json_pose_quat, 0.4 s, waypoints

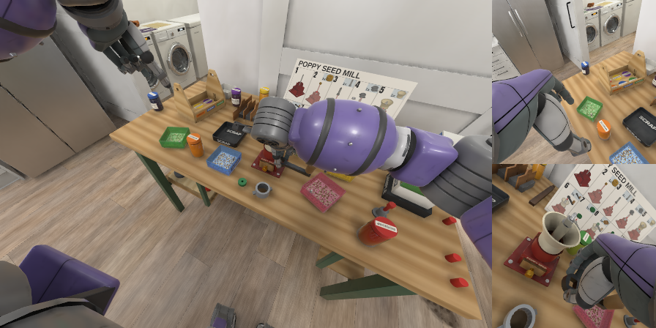R 488 28 133, -1 -8 -100, 97 -26 1, 23, tips 14 27 124, 24 64 125, 7 66 125, -10 43 55. L 428 329 357, 32 -13 -94, -36 -93 0, 44, tips 15 -6 124, 15 -87 125, 6 -44 74, -10 -40 66. Base. Head 18 49. Camera 138 24 501, 62 21 -76, 31 -95 0
{"right": {"position": [0.488, 0.028, 0.133], "rotation": [0.028, 0.793, 0.608, -0.028], "gripper": 0.023, "thumb": [0.014, 0.027, 0.124], "index": [0.024, 0.064, 0.125], "middle": [0.007, 0.066, 0.125], "ring": [-0.010, 0.043, 0.055]}, "left": {"position": [0.428, 0.329, 0.357], "rotation": [0.034, 0.968, -0.181, 0.174], "gripper": 0.044, "thumb": [0.015, -0.006, 0.124], "index": [0.015, -0.087, 0.125], "middle": [0.006, -0.044, 0.074], "ring": [-0.010, -0.040, 0.066]}, "base": [0.000, 0.000, 0.000], "head": [0.320, 0.861]}

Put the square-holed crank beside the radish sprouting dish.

{"right": {"position": [0.433, 0.003, 0.060], "rotation": [0.025, 0.807, 0.589, -0.033], "gripper": 0.008, "thumb": [0.018, 0.060, 0.111], "index": [0.022, 0.049, 0.119], "middle": [0.006, 0.049, 0.117], "ring": [-0.010, 0.042, 0.056]}, "left": {"gripper": 0.045, "thumb": [0.015, -0.005, 0.125], "middle": [0.006, -0.043, 0.075], "ring": [-0.011, -0.040, 0.066]}}
